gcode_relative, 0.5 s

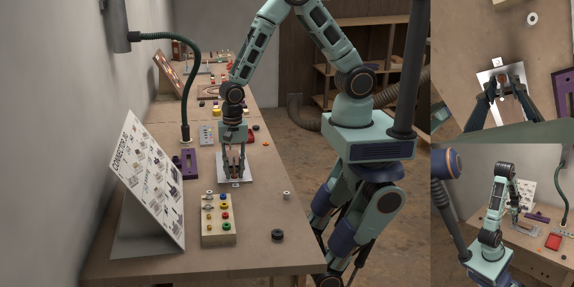R 445 68 894, 0 0 -100, 100 0 0, 32. Base. Camera 515 1208 1503, -1 -92 -40, -100 3 -5

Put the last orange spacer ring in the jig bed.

G91 G1 X-0.8 Y-2.1 Z57.7 A0.0 B-0.1 C-0.3 S31.9
